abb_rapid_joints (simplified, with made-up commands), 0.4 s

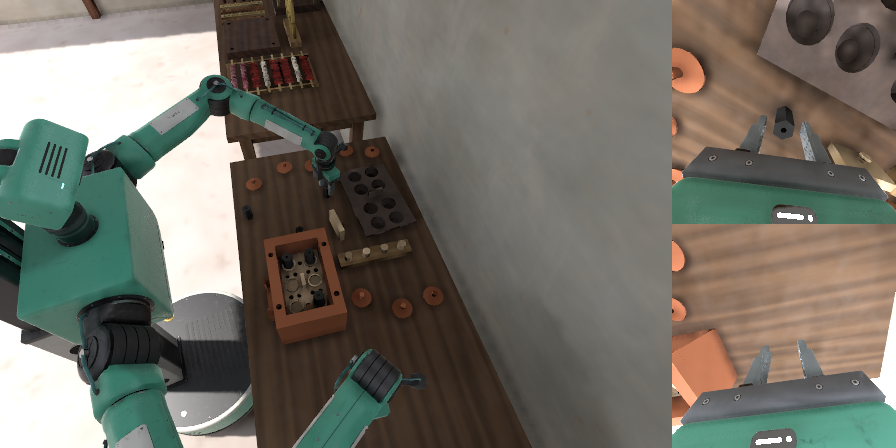R joints 123 78 -120 106 -83 90 -143, 504 -490 926, 0 1 -100, -18 -98 -1, 40. L joints 96 32 -112 78 99 -72 57, 692 217 791, 0 0 -100, 23 -97 0, 50. Torso joints 525. Base. Camera 393 -575 1788, 22 52 -83, 92 -39 0
T_ROB_R: MoveAbsJ [122.9,77.9,-120.0,106.2,-82.9,90.1,-143.2], v10, fine, tool0;
T_ROB_R: g_MoveTo 40.1;
T_ROB_L: MoveAbsJ [95.7,32.0,-112.4,77.9,98.8,-72.1,57.1], v10, fine, tool0;
T_ROB_L: g_MoveTo 50.0;
Set_torso [525.0];
Set_base [0.0,0.0,0.0];

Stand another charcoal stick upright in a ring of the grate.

T_ROB_R: MoveAbsJ [123.0,77.9,-120.0,106.2,-82.9,90.1,-143.2], v10, fine, tool0;
T_ROB_L: MoveAbsJ [95.0,31.7,-113.4,77.3,99.2,-70.5,56.7], v40, fine, tool0;
Set_base [0.0,-0.1,0.0];
